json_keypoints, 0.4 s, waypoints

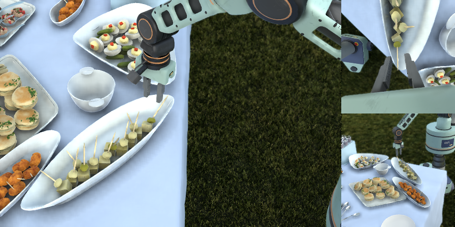R 298 -588 866, 6 0 -100, 38 -92 3, 26. Camera 913 254 1866, -44 -55 -71, -79 61 2
{"arm": {"points": [290.4, -587.4, 985.9, 289.3, -566.1, 865.5, 306.9, -608.9, 866.7]}}

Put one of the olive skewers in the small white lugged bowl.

{"arm": {"points": [305.7, -581.4, 913.6, 299.1, -566.4, 792.5, 315.3, -609.8, 795.1]}}
